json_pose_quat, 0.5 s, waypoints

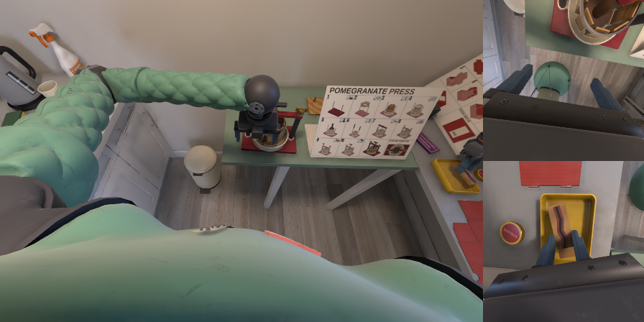R 608 -803 62, -35 -15 -93, -39 92 0, 31. L 496 29 205, 10 1 -99, 11 -99 0, 110. Base. Camera 127 7 716, 47 9 -88, 19 -98 -1
{"right": {"position": [0.608, -0.803, 0.062], "rotation": [0.188, 0.198, -0.961, 0.038], "gripper": 0.031}, "left": {"position": [0.496, 0.029, 0.205], "rotation": [0.003, -0.997, -0.053, -0.052], "gripper": 0.110}, "base": [0.000, 0.000, 0.000]}

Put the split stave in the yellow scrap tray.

{"right": {"position": [0.609, -0.798, 0.034], "gripper": 0.021}}
